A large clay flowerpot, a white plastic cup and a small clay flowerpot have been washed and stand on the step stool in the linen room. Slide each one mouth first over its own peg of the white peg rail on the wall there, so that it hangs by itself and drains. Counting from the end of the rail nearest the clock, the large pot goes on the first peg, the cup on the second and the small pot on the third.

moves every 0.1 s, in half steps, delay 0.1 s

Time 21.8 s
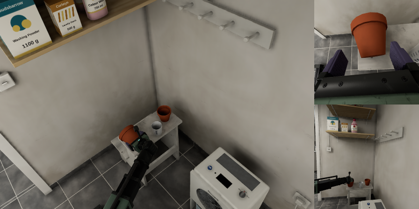C548 R440817470443550565572493569094e455793414

R517510499488494504500
hold
R500502500
hold
R500502500
R500510500e500512500
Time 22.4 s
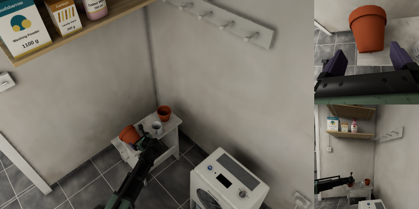C548 R443818470440553560570500571094e461793418

R500528500e500528500
R500544500e499540502
R500552500e499544502
R500554500e499544504
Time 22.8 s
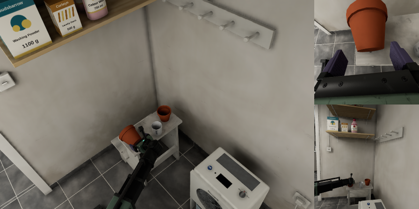C548 R443825470440553559570500571094e461801418

R500550500e499542502
R500540500e500542500
R500526500e503530499
hold
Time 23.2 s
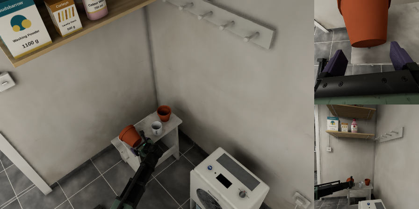C548 R443835470440553560570500571094e461809418

hold
R500498500
hold
hold
R493500515
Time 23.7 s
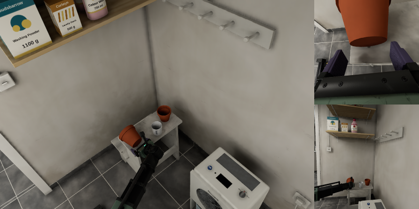C548 R443835470440553560570500571094e461809418

R486500529500502500500
R484500529
R482500522
R483500520
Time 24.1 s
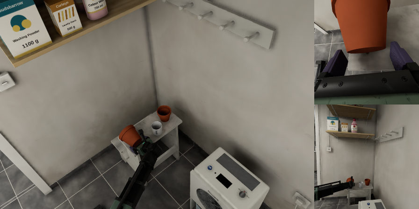C548 R440835475440553560571500571094e458809423

R484500518
R491498510
R497498503
hold
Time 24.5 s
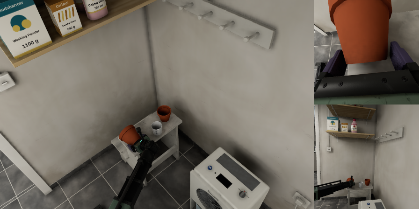C548 R437835478440553560571500571094e457809425

R500500500
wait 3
R503500499
hold
hold
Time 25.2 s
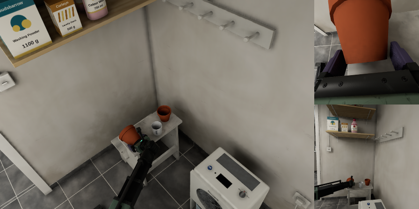C548 R437835478440553560571500571094e457809425

hold
R500500500500500500460
R500500500500500500460
R500500500500500500460
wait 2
R500500500500500500460
R500500500500500500490
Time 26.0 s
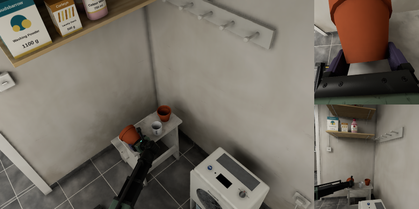C548 R437835478440553560571500571081e457809425

R500500500500500500490
R500500500500500500490
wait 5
R500498500
R500494500e500494500
R500486500e500486500
R500478500e500478500
R500472500e500474500
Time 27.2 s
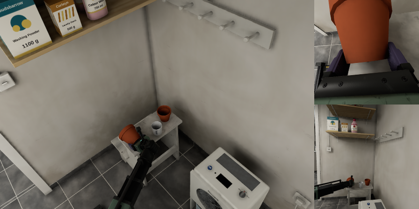C548 R437833478440553560571500571081e457807425

R500464500e501468498
R500458500e501462498
R500454500e501458498
R501450498e501458498
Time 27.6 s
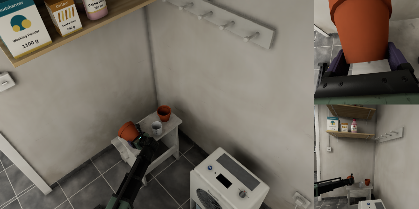C548 R437826478440553560571500571081e457801425

R501444498e503458497
R500442500e503458497
R500444500e503458499
R500448500e500458500
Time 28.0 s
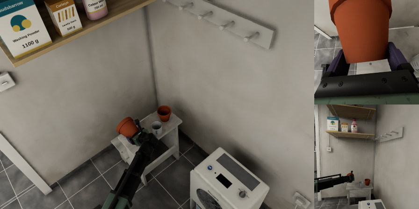C548 R437815478440551561571500571081e457791425

R500448500e500458500
R500448500e500458500
R500450500e500458500
R500446500e503458499
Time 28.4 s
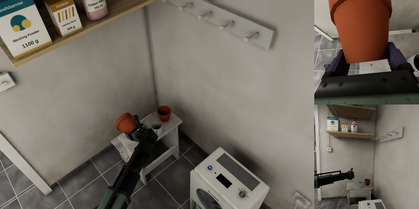C548 R437805478440552561571500571081e457781425

R500446500498500499500e503458499
R501450498e501458498
R500450500e501458498
R500448500e501458498
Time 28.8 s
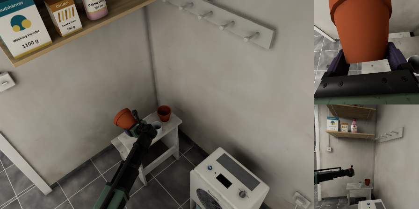C548 R437795477439552561571500571081e457771425

R500448500e501458498
R500448500e501458498
R500450500e501458498
R501450498e501458498
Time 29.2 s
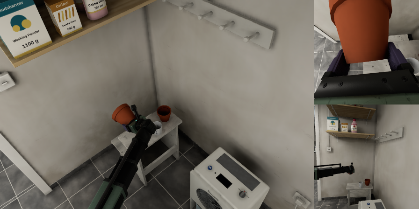C548 R437785478439551561571500571081e457761425

R501448498e501458498
R500448500e501458498
R500448500e500458500
R500448500e500458500
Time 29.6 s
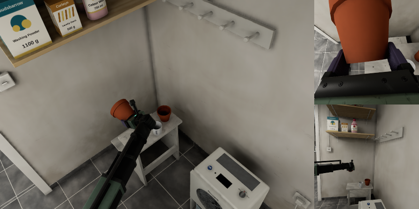C548 R437775478439551561571500571081e457751425

R500450500e500458500
R500450500e500458500
R500448500e501458498
R500450500e501458498
